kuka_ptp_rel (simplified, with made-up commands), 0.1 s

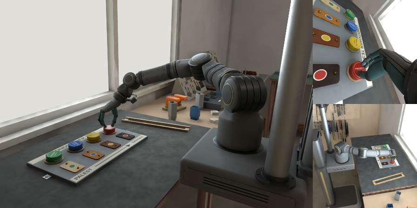R joints -131 -77 -116 69 -38 43 -50, 614 -50 50, 1 0 -100, 68 73 1, 19, tips 13 25 104, 17 55 105, 3 57 105. Torso joints 556. Base. Camera -66 758 453, 46 -84 -28, -87 -49 2

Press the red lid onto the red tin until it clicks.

PTP_REL {A1 0.32, A2 0.34, A3 0.07, A4 0.55, A5 0.03, A6 -0.06, A7 0.18}
GRIP(31.3)
SET_thumb({thumb_x -0.2, thumb_y -2.2, thumb_z 0.5})
SET_index({index_x 0.0, index_y 2.0, index_z 0.5})
SET_middle({middle_x 0.0, middle_y 2.2, middle_z 0.1})
